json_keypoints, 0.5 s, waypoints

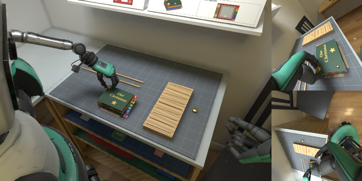R 500 -153 237, 18 97 -13, 1 -13 -99, 6, tips 15 32 124, 15 63 126, 7 44 74, -10 40 66, -21 39 60. L 378 363 72, 0 0 -100, -71 70 0, 17, tips 16 -32 124, 24 -64 125, 6 -63 125, -10 -41 60, -22 -40 55. Base. Camera 142 -237 667, 38 59 -71, 81 -59 -6
{"right": {"points": [477.7, -269.4, 252.4, 499.7, -150.8, 250.0, 500.0, -154.2, 224.0], "thumb": [15.0, 32.0, 123.9], "index": [15.2, 62.6, 125.6], "middle": [6.6, 43.8, 74.1], "ring": [-9.7, 40.2, 65.8], "little": [-21.1, 38.8, 59.9]}, "left": {"points": [378.2, 363.1, 192.2, 364.7, 376.3, 72.3, 390.9, 350.6, 72.2], "thumb": [16.0, -31.9, 124.3], "index": [23.8, -64.1, 125.5], "middle": [6.2, -63.1, 125.1], "ring": [-10.4, -40.8, 60.1], "little": [-21.9, -40.3, 54.6]}, "base": [0.0, 0.0, 0.000]}

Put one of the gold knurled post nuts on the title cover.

{"right": {"points": [477.8, -269.1, 252.6, 499.8, -150.4, 250.3, 499.9, -153.9, 224.1], "thumb": [15.1, 32.4, 124.0], "index": [15.2, 62.1, 125.4], "middle": [6.6, 43.9, 74.2], "ring": [-9.7, 40.2, 65.4], "little": [-20.8, 38.7, 59.9]}, "left": {"points": [378.8, 362.8, 191.9, 381.3, 373.3, 71.9, 376.9, 352.5, 71.9], "thumb": [16.1, -37.7, 123.3], "index": [22.7, -60.0, 124.4], "middle": [6.2, -59.2, 124.4], "ring": [-10.2, -42.3, 58.0], "little": [-21.4, -41.4, 52.6]}, "base": [-0.4, 0.4, 0.000]}
